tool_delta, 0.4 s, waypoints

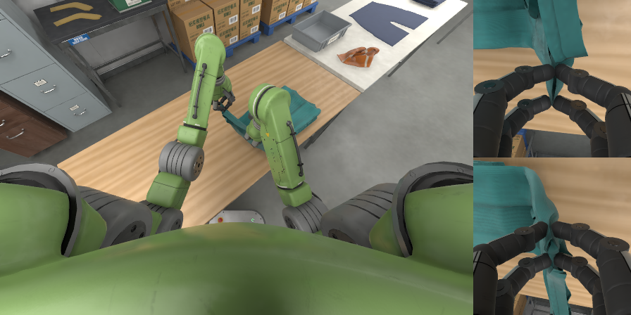R 80 523 319, 2 97 25, -73 19 -66, 0, tips 19 -10 144, 18 6 144, -18 8 144, -18 -7 144. L -59 523 477, 6 99 16, -80 14 -59, 0, tips 18 9 145, 18 -6 143, -18 -8 144, -18 8 144. Base. Head 0 66. Camera 1580, 0 91 41, 100 0 0

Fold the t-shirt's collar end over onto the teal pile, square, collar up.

R500500500t500521489i500470481m500468481r500530481 L500502501t500477487i500528482m500531480r500468480 B500500500 E503495
